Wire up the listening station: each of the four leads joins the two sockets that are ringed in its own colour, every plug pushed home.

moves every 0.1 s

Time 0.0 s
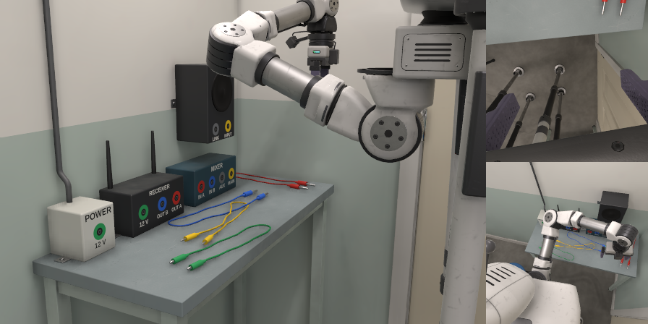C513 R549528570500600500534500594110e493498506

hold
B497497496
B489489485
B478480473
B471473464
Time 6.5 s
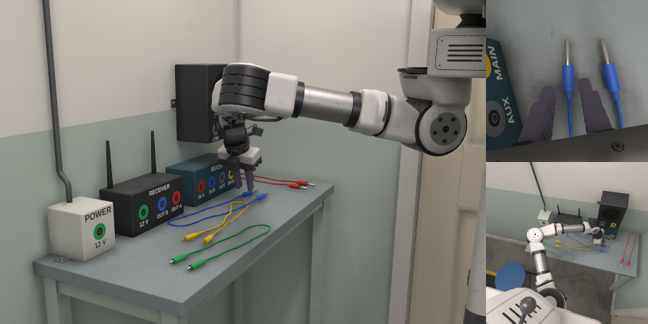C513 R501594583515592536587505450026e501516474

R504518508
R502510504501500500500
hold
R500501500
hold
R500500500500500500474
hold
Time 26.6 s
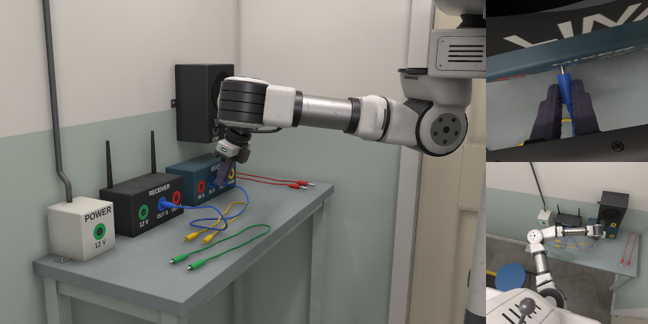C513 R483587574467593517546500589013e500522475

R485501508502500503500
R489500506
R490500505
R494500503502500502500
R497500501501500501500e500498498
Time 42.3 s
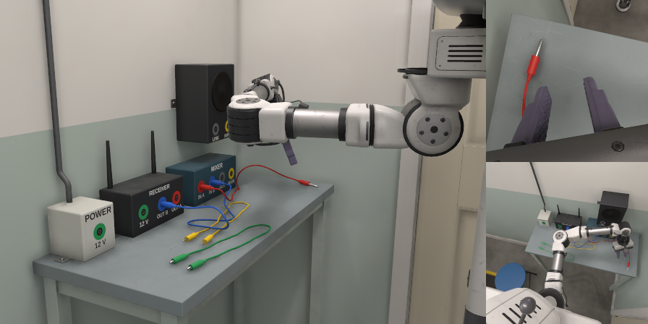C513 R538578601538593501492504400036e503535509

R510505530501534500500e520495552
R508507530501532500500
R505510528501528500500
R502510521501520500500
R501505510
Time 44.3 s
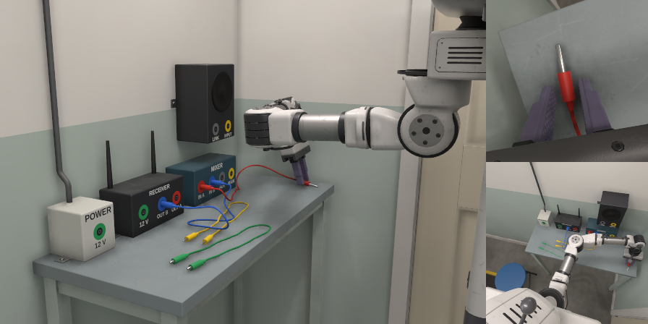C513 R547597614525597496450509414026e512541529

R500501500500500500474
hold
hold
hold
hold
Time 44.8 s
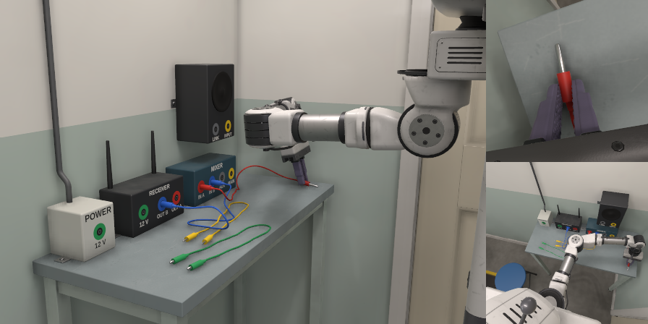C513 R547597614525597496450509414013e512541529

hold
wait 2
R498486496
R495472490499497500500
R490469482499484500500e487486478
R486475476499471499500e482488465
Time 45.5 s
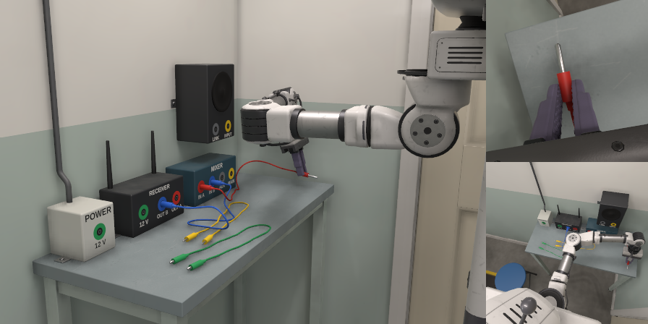C513 R545590611525597496454509412013e509537524

R482481472499465498500e480490456
R480486470498464498500
R479490469498464498500
R478490469499464498500e488495451
R477493469499464498500e491494451
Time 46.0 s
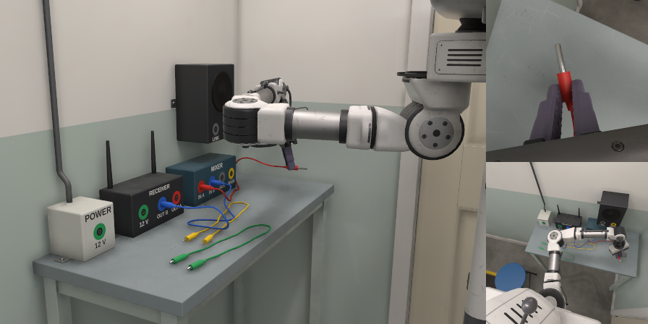C513 R534581594525596513524507403013e500534498

R476495470499464498500e495492453
R476497470500464498500
R476496470500464498500
R475496470500464498500
R474498470500464498500e505493456
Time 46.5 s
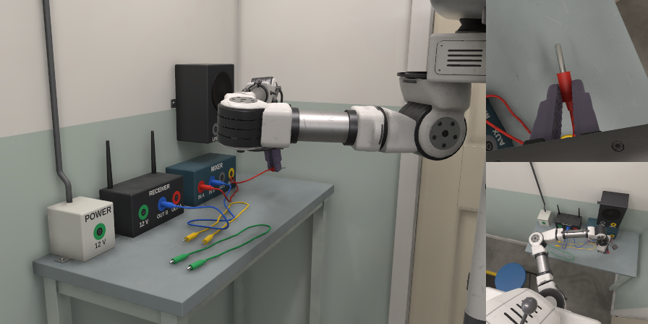C513 R520578577515595527580505440013e499531472

R473499471500464499500e507489460
R473500471500464499500e508492463
R473500472501464499500e509494466
R472500473502464499500e510494469
R472501473502464499500e511493471
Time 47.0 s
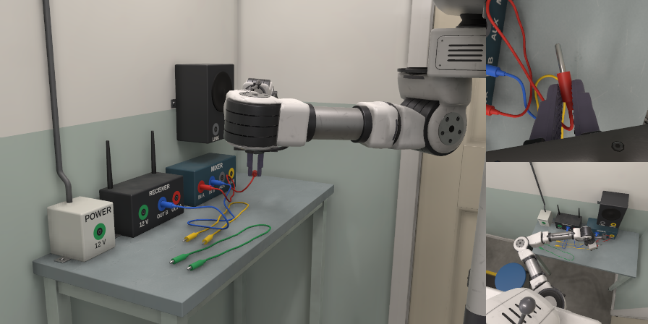C513 R507578563498594533600504497013e504527452

R471501473501464499500e510493476
R471502474501464499500e509493480
R470502475501463500500
R469502476502463501500
R468503477502465501500
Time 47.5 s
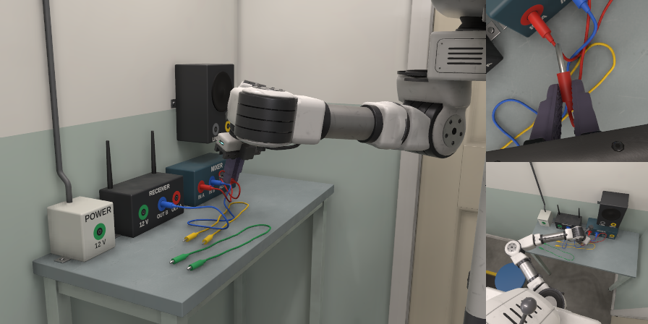C513 R489579548475593526575501566013e508524442

R468505479501469500500e502498496
R470506484501474500500e500497500
R482504491501485501500
R494501497500495501500
hold
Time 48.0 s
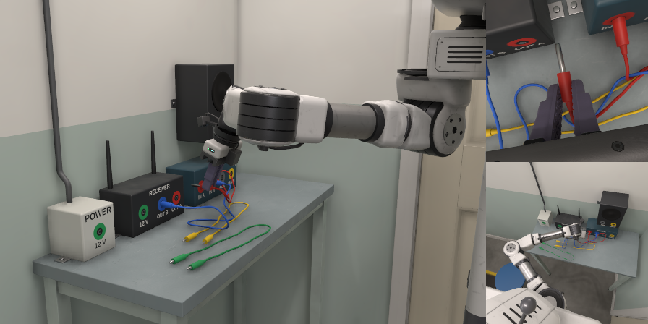C513 R478581541467593517546500589013e509524441

hold
hold
hold
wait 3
R496506491
R491512481
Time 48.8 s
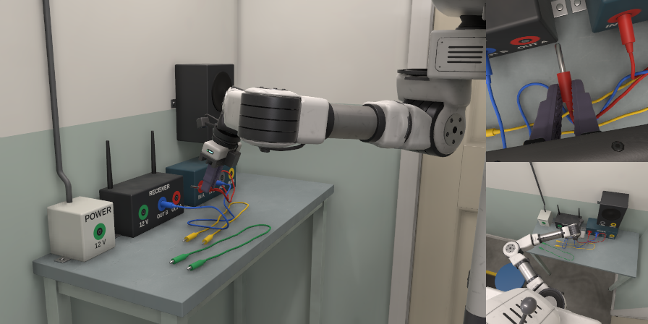C513 R476583539466593517546500589013e509524440

R488513480
R488511484
R489508490
R490505496500499500500e501500498
R492502500
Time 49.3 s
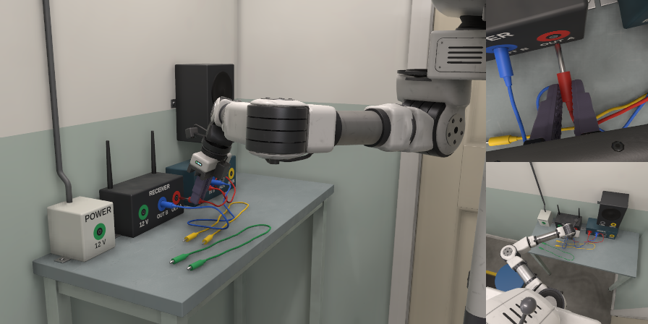C513 R471587533466593517545500589013e512528435

R494500502
R494500503
R494500503
R492500505
R489500506
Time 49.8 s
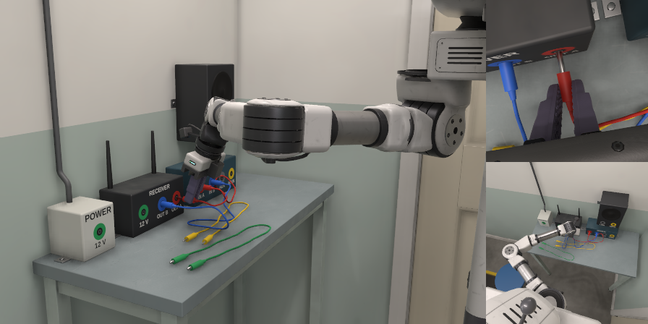C513 R467587534466593517545500589013e511528437

R487500507
R486500508
R485500508501501501500
R482501509502501503500e497502505
R485501508502500504500e498499504
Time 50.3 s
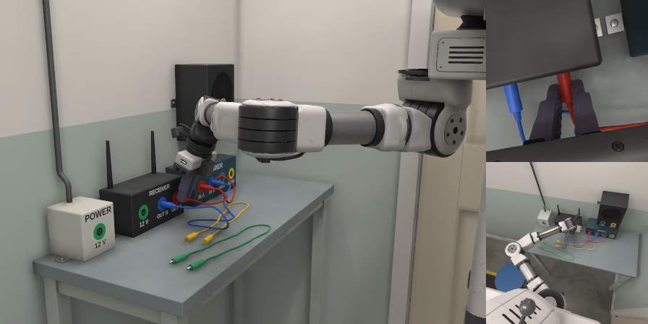C513 R462587537468593516546500589013e509529441

R491500505
R495500503502500503500
R498500501502500502500
R499500501
R499500501501500501500
hold
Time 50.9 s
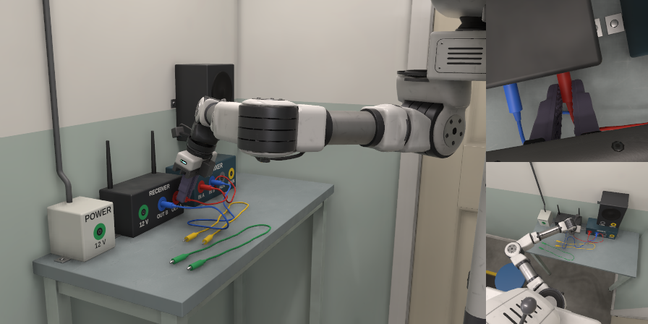C513 R462587537467593517545500589013e509528441

hold
R499500501500500501523
hold
hold
hold
hold
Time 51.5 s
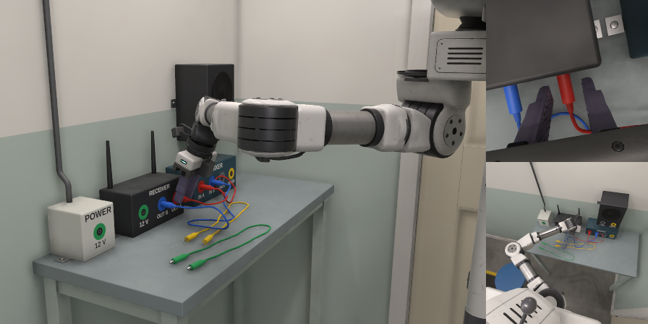C513 R462587537467593517545500589036e509528441

hold
R501498500
R504489498500497500500
R507480495500492500500
R510478492500484500500
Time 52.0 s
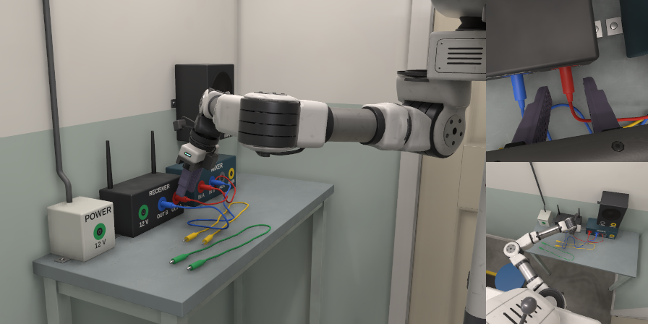C513 R464582535465593514538500593036e509526440

R511482490500476500500e501483501
R512487487500473500500e501483502
R512492484500472500500e501487502
R513496482500472500500e501491501
R512498481500472500500e501493500
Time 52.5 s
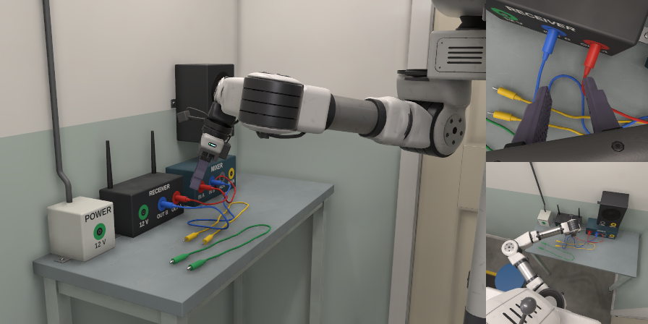C513 R470576528462593498493500600036e510519441

R512500480500473500500e501495501
R511502479500473500500e501497500
R511503479500472500500e501499499
R511503480500472499500e500501500
R510504480500472499500e500502500
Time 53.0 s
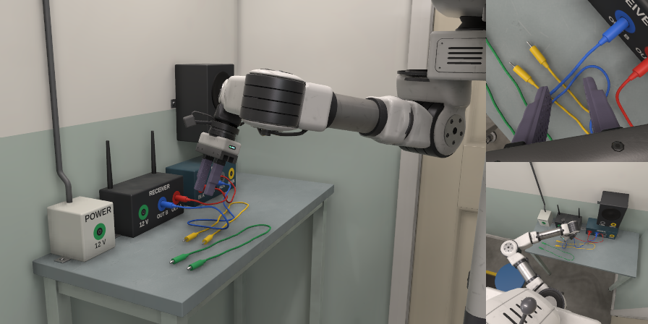C513 R477577516470593478440500580036e510518440

R510505480500472500500e503490498
R509506480500473500500e505483498
R509507480500473500500e504490498
R509510481500474500500e502501496
R507511483499477500500
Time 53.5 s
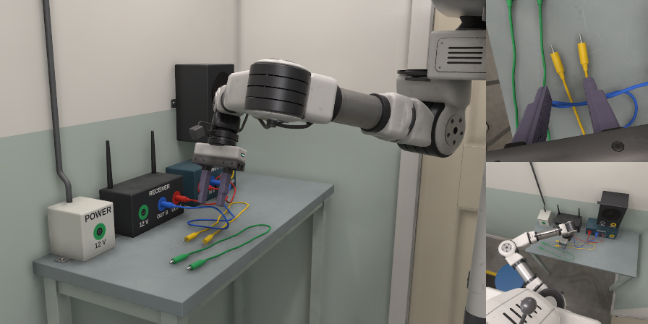C513 R481581506483593467411499545036e512514439

R504507490500486500500
R502503497
hold
R500500500
R499502499500500500488
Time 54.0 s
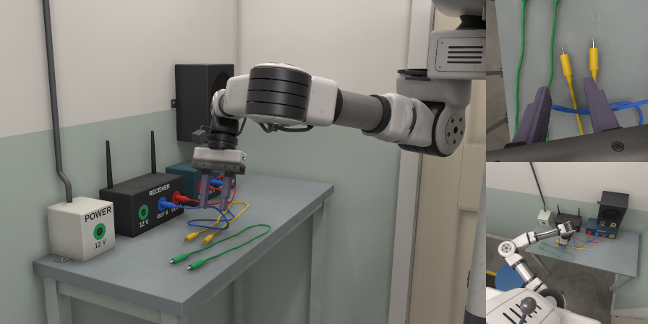C513 R483583504487593465406499534036e512515438

R498515494499500500500
R496527489
R496529489
R497524491500500500500e501509496
R498517493
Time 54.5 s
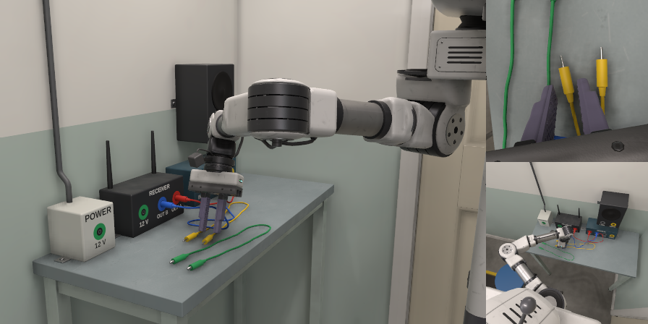C513 R481595499487592464406500534024e512521436

R498512495
R499507497
R499503498
hold
hold
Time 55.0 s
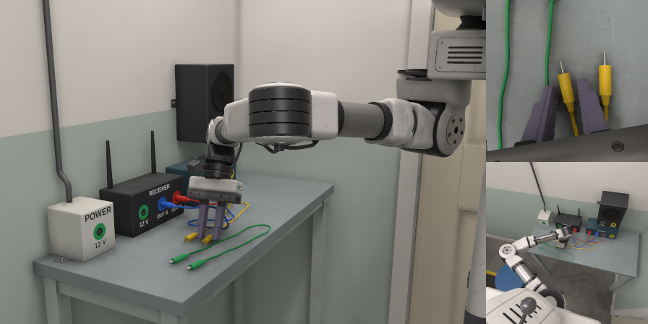C513 R480598498487592464406500534024e513522435

R500500500500500500476
hold
hold
hold
hold
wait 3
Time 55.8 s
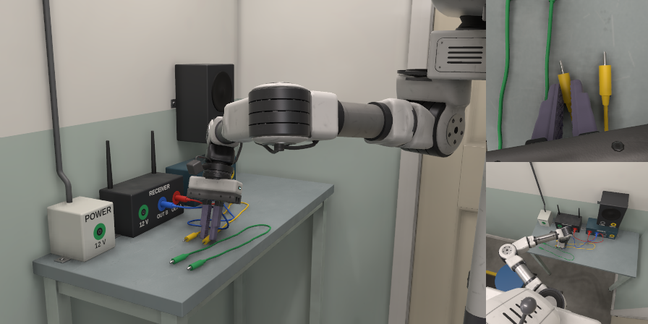C513 R480598498487592464406500534010e513522435

R510490496
R521478495500502500500
R533470504500510500500
R540469517499518500500e504478501
R539475534499523500500e493481518
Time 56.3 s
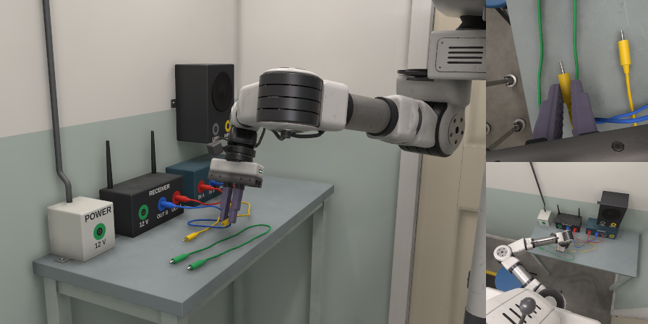C513 R491588498483592466410499543010e516515432

R534481548500526499500e483489534
R527487557500527499500e477495544
R522491560500527500500e477497550
R518494563500527500500e480496555
R514495564500527499500e483499554
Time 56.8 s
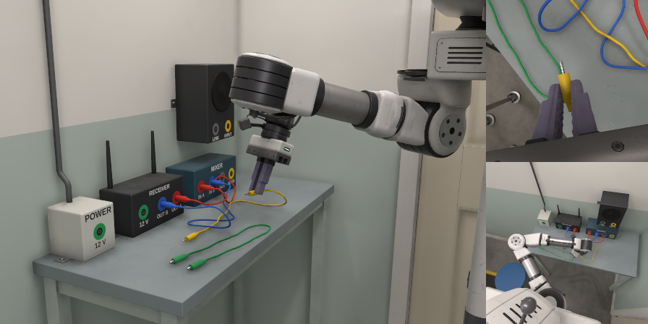C513 R507580526469592477441500581010e506511456

R511496565501527499500e488500554
R508498566501527500500
R506499566501527500500
R505500566501527500500e498505549
R502500567501527500500e500504545
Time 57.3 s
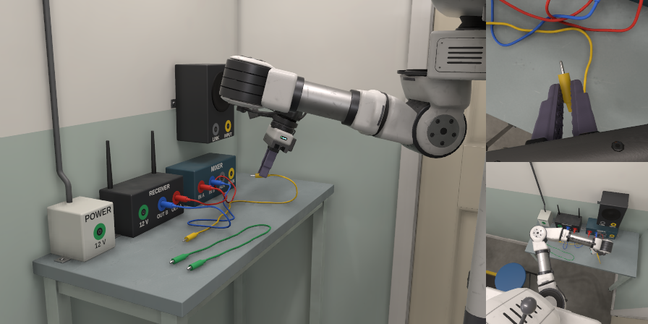C513 R512578562462592495487500599010e501513484

R499501567500527500500e502506543
R497502566500528500500e503509539
R494504564501527500500e505509536
R488505555501522500500
R484506542501516500500
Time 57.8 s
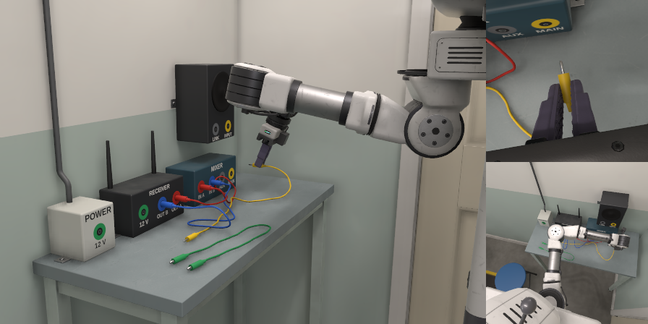C513 R510580599465593514539501592010e503517505

R487504522501508500500
R494502506
R498500500
hold
R499500499500500500500
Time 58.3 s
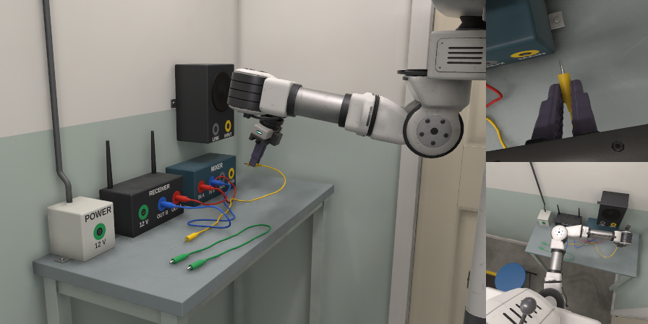C513 R507581605466592518546500589010e504519508

R499500499
R496503495
R491509486
R487513481e494504480
R487512483e495503481
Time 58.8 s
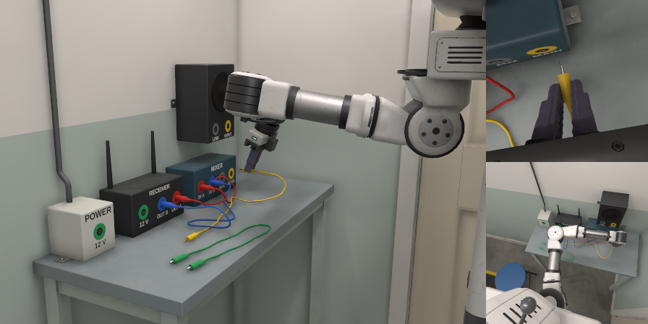C513 R503585599466592518546500589010e502521503

R488509489e497503488
R489506494
R490503498
R493501501
R495500503
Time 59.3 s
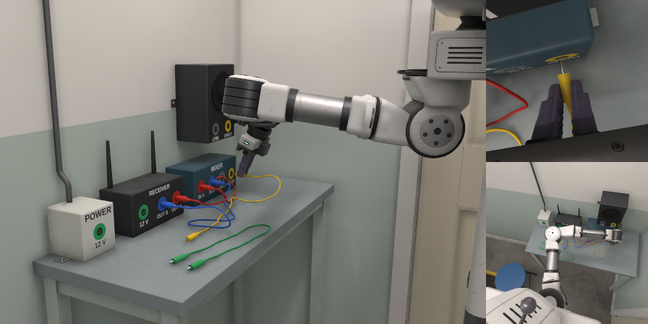C513 R498587597466592518546500589010e501522499

R495500504
R493500504
R490500505
R487500506
R486500507501500502500
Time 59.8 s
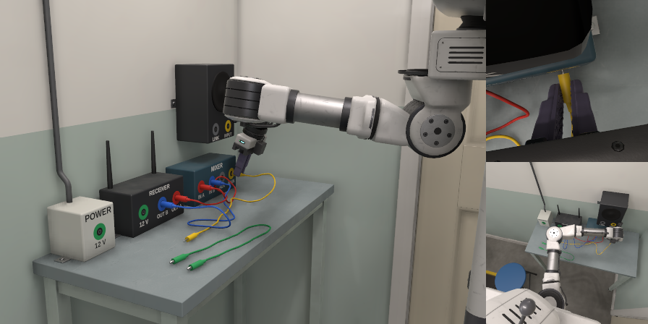C513 R496587599468593516546501589010e501523501

R485501507
R488501506502500503500
R491500504
R495500502502500502500e500496497
R497500501
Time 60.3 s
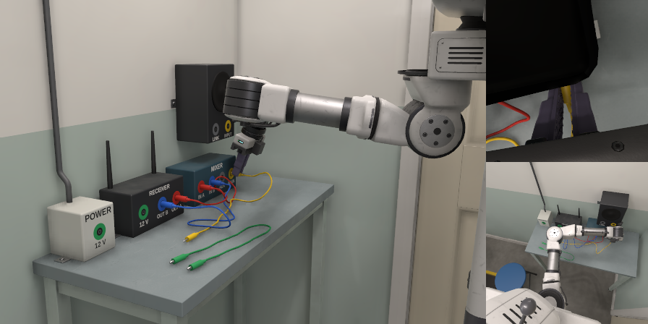C513 R495587600467593517546500589010e502523501

R497500501
R497500501
hold
hold
R497500501500500501526
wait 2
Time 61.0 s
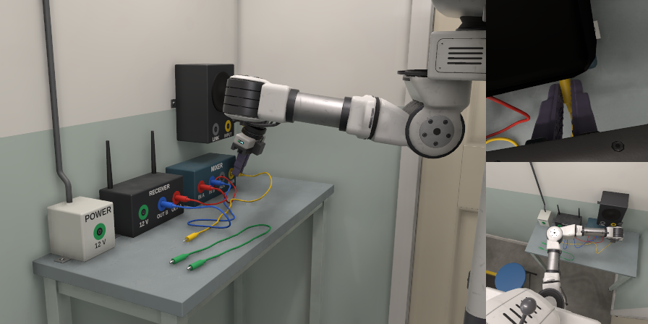C513 R494587600466593517546500589016e502522501

hold
hold
hold
R502493497
R506481493
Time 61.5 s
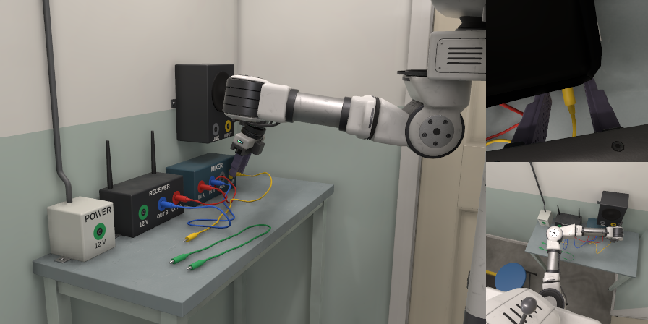C513 R494586600466592517546501589036e502522501

R507475481501496500500
R505477463501487500500e499482473
R500484450500479499500e499483467
R494491446499475499500e500487467
R490497444499473500500e500493465
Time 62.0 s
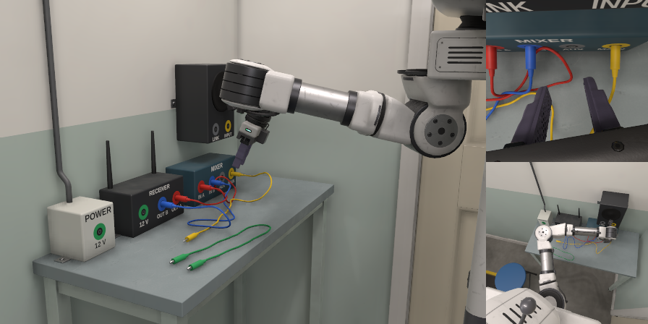C513 R495576580463592508521500598036e501514486

R488500444500471500500e501496464
R486501444500471500500e503495465
R485502445499472499500e504496466
R485503445499472499500e505498466
R485504445500472500500e507499465
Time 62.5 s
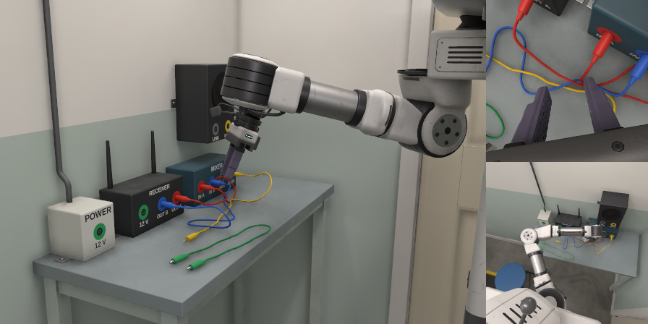C513 R488576550464593489469500595036e503512467

R484505446500472500500e508500466
R484505447500472500500e509501467
R484505447499472500500e510502468
R483506446499472500500e511503469
R483509450500475500500e511504471
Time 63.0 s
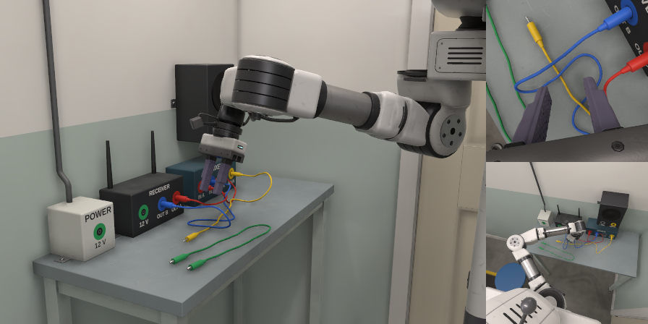C513 R479579520475593472425500566036e508513448

R485511456500479500500e510505475
R490510468500486500500e508503483
R495505485500494500500e504502492
hold
hold
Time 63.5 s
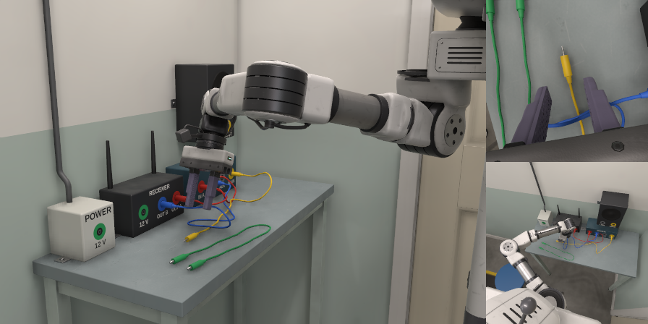C513 R474583507482593468412500548036e511515440

hold
R497515495499500500488
R494529490
R494531489499500500500
R495524491499500501500
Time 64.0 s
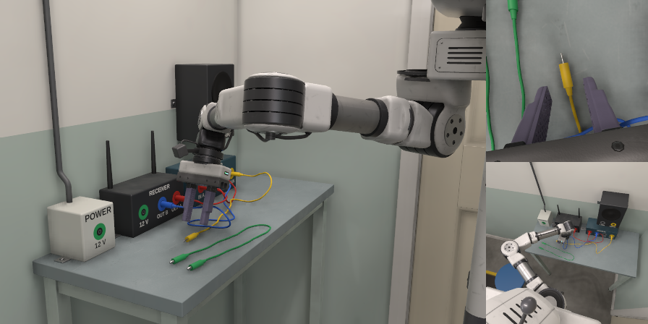C513 R473591504482592466412500548036e511520439

R497517494e500506498
R498512495e500502500
R498507497
R499503499
R500501500
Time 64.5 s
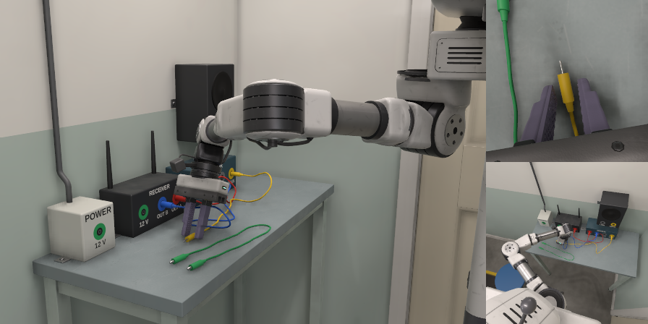C513 R471598501481592466412500548024e511522438

R500500500500500500476
hold
hold
hold
hold
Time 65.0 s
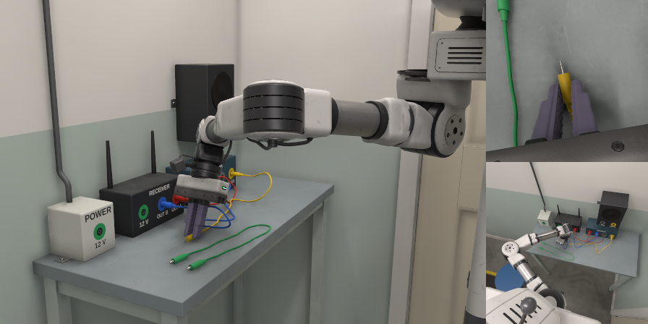C513 R471598501481592466412500548011e511522438

hold
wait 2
R510493494
R521485488500501500500
R533478486500508500500
R542474491500516500500e522478476
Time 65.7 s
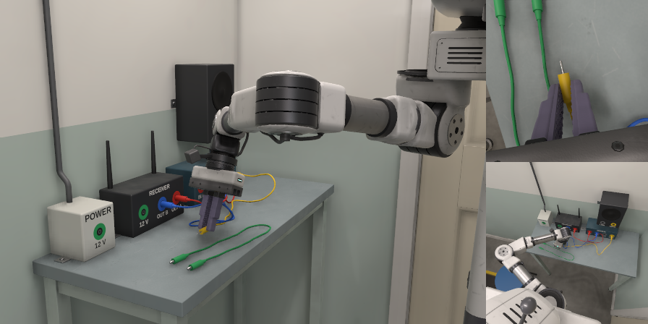C513 R482591497478592468417499555011e515518432

R546471503500521499500e518477485
R544469515499523499500e511477494
R536468529499524499500e500481508
R528468539500524499500e492484519
R519468547500525499500e486485527
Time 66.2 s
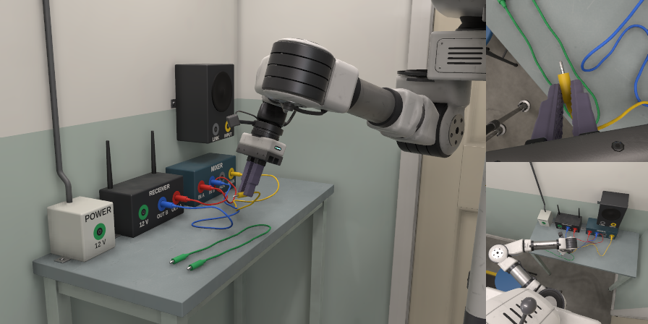C513 R500576508467592478444500583011e519507431

R511468551500525500500e484487532
R505470553500525500500e484490534
R500471554500525500500e485492535
R496471555501525500500e487493534
R493472555501525500500e488495534
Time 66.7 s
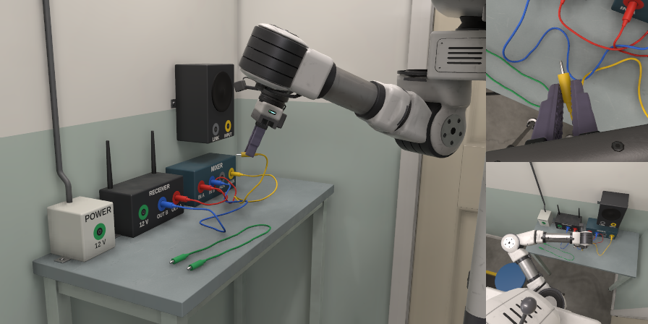C513 R502558539461592497493500600011e511501450

R490473554500525500500e489497533
R487474554500525500500e490499534
R485475554501525500500e492500533
R484477553501524500500
R484482547501520500500
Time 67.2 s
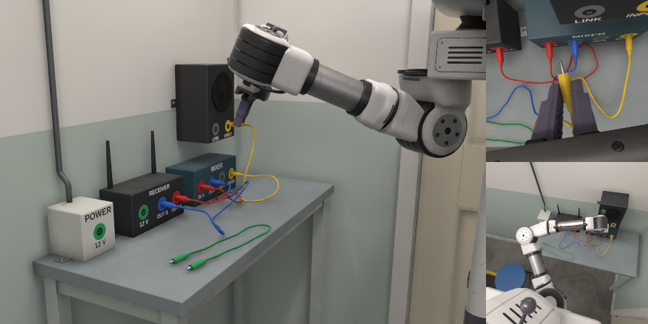C513 R495544568464592514537500593011e506501469

R486488538500514501500
R491494522500507501500
hold
hold
hold
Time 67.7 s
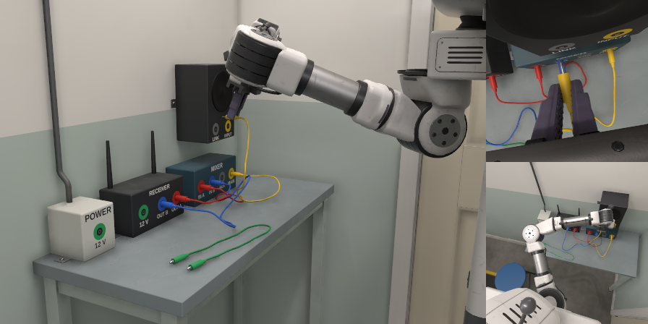C513 R492542576465592518546500589011e505502477

hold
hold
R507508515
R513516530500501499500e498503529
R514518535e499503533
R510515530e500504530
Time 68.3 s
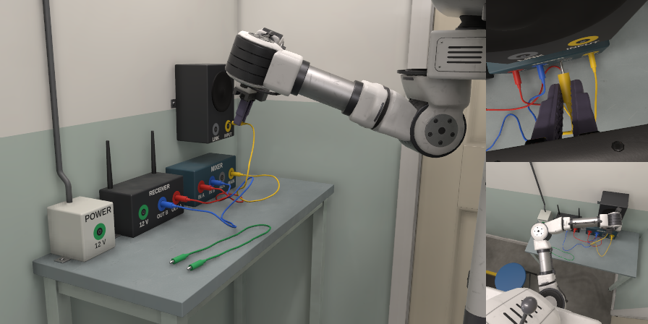C513 R497548587466592517547500589011e504503486

R505511523
R499507517
R496503510
R496501504
R495500502
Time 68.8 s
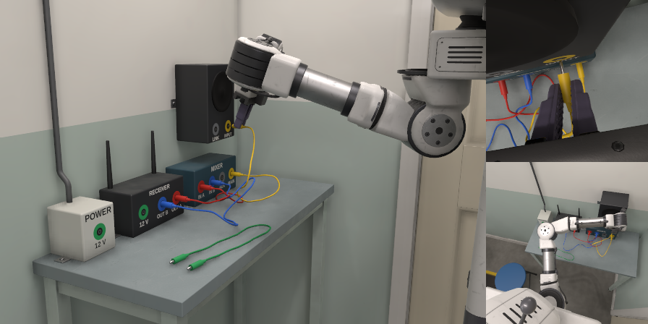C513 R496551594466592518547500589011e504505494

R493500503
R491500504
R490500506
R488500507501500501500
R486500508502500503500
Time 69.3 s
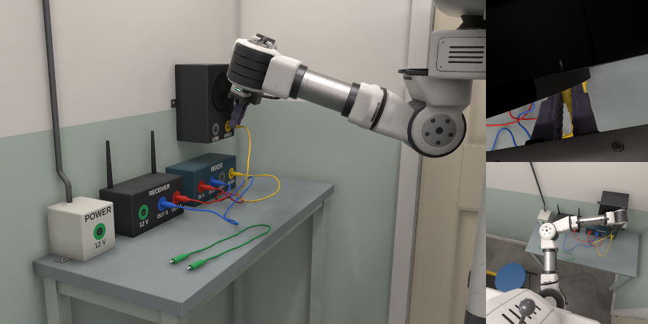C513 R493551595467593517546500589011e504506496

R489500506
R490500506
R494500504502500502500e501497498
R497499502502500501500e501496497
R498499501
